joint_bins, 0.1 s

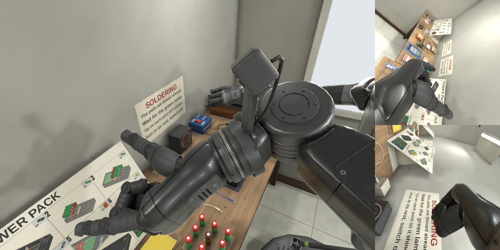R joints 55 41 -49 109 56 -27 -52, 582 -62 1060, 91 22 -36, -10 95 30, 0, tips 25 43 80, 18 46 124, 6 44 75, -10 40 66, -22 39 60. L joints 41 114 -8 126 -120 81 -2, 389 521 1294, 98 15 -14, 20 -88 43, 72, tips 15 12 123, 15 -105 124, 6 -44 75, -10 -40 66, -21 -39 60. Torso joints 280. Base. Camera 200 607 1487, 49 -67 -56, -83 -55 -7

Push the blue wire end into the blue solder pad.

126 126 131 124 142 116 128 0 128 128 128 128 128 128 128 128 128 128 128 128 128 128 128 128 128 129 128 129 128 128 192 128 128 128 128 128 128 128 128 128 128 128 128 128 128 128 127 128 128 128
